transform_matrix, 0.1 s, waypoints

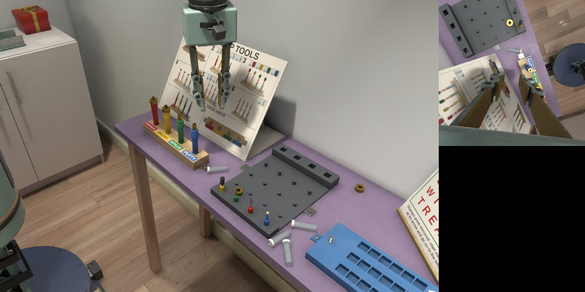R 616 -334 178, 1 -3 -100, -86 52 -2, 39. Camera 74 -961 637, 54 59 -59, 74 -67 1
matrix: -0.516 -0.856 0.012 0.616 -0.856 0.516 -0.026 -0.334 0.016 -0.023 -1.000 0.178; gripper: 0.039

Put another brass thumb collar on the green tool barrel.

matrix: -0.227 -0.973 0.032 0.645 -0.972 0.225 -0.063 -0.405 0.054 -0.045 -0.997 0.164
